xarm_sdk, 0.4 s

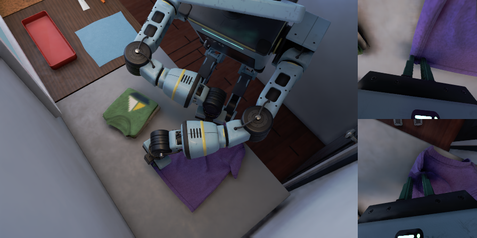R 380 95 797, 0 1 -100, -22 98 1, 24. L 631 -6 797, 9 -14 -99, 35 93 -10, 18. Base. Camera 847 218 1827, -37 -21 -90, -54 84 2
right.set_servo_cartesian([380.2, 95.2, 797.5, 179.5, -0.1, -167.3])
right.set_gripper_position(188)
left.set_servo_cartesian([631.3, -5.6, 797.2, -174.1, 8.0, 160.2])
left.set_gripper_position(139)
base.move(0.0, 0.0, 0.0)

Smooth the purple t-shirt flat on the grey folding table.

right.set_servo_cartesian([380.2, 95.2, 796.3, 179.5, -0.1, -167.3])
right.set_gripper_position(189)
left.set_servo_cartesian([631.4, -5.3, 797.2, -174.0, 7.9, 160.2])
left.set_gripper_position(78)
base.move(0.0, 0.2, 0.0)
